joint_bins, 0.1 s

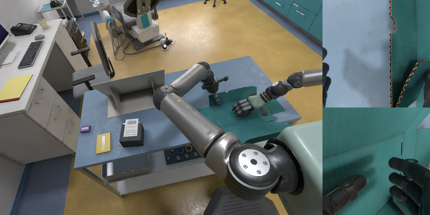R joints 82 41 -115 103 -21 12 58, 492 -6 32, 1 74 -67, -3 67 74, 31, tips 0 -23 143, 23 26 146, 0 25 147, -23 26 147. L joints 86 32 -101 84 -48 1 135, 656 76 65, 26 -40 -88, -95 3 -30, 126, tips 0 78 145, 23 -74 147, 0 -74 147, -23 -74 147. Torso joints 777. Base. Camera -43 410 893, 62 1 -78, -14 -98 -13

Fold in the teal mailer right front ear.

128 128 128 128 128 128 128 143 128 128 128 128 128 128 128 128 128 128 128 128 128 127 128 126 128 129 127 255 128 128 128 128 128 128 128 128 128 128 128 128 128 128 128 128
